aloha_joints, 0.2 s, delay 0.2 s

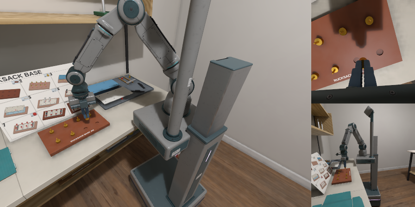R joints -54 35 11 109 -10 37 76, 285 430 93, 0 0 -100, -9 -100 0, 4. Torso joints 552. Base. Camera -375 513 593, 64 -53 -56, -59 -80 8
[-0.937, 0.608, 0.191, 1.903, -0.175, 0.648, 1.321, 0.03, 0.552, 0.000, 0.000, 0.000]

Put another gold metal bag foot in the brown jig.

[-0.979, 0.668, 0.203, 1.871, -0.206, 0.619, 1.393, 0.00, 0.553, 0.000, 0.000, 0.000]
